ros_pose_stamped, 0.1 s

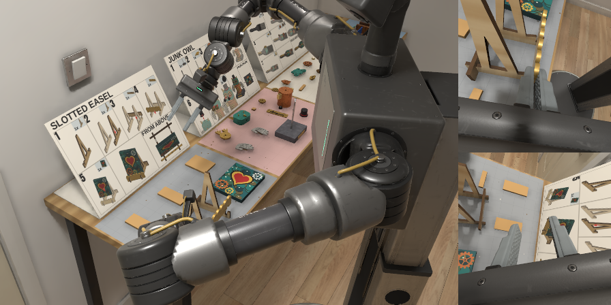R 493 -191 1085, 47 54 -70, 86 -13 48, 40. L 381 23 912, -30 -75 -59, -93 37 0, 5. Base. Camera 276 853 1791, 6 -79 -61, -100 -9 3
right_pose: {position: {x: 0.4931, y: -0.1910, z: 1.0851}, orientation: {x: -0.644, y: -0.659, z: -0.388, w: 0.020}}
right_gripper: {position: 0.0404}
left_pose: {position: {x: 0.3813, y: 0.0232, z: 0.9116}, orientation: {x: 0.502, y: -0.737, z: 0.255, w: 0.374}}
left_gripper: {position: 0.0050}
base: {forward: 0.0000, left: 0.0000, turn_left: 0.000}

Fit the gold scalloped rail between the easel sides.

right_pose: {position: {x: 0.4930, y: -0.1913, z: 1.0849}, orientation: {x: -0.644, y: -0.659, z: -0.388, w: 0.020}}
left_pose: {position: {x: 0.3816, y: 0.0241, z: 0.9054}, orientation: {x: 0.505, y: -0.735, z: 0.256, w: 0.373}}
left_gripper: {position: 0.0000}
base: {forward: -0.0001, left: 0.0000, turn_left: 0.000}
